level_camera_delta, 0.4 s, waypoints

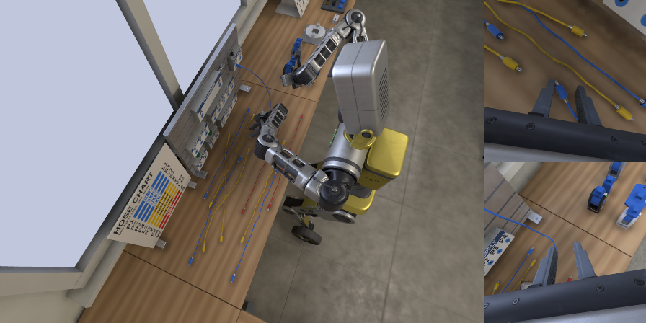R 156 898 816, -23 77 60, 93 0 36, 27. L -12 1126 672, -64 77 -6, -10 0 100, 33. Base. Camera 1155, -5 91 41, 100 6 0

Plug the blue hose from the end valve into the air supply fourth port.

R500500500 L500516499500495501500 B500500500
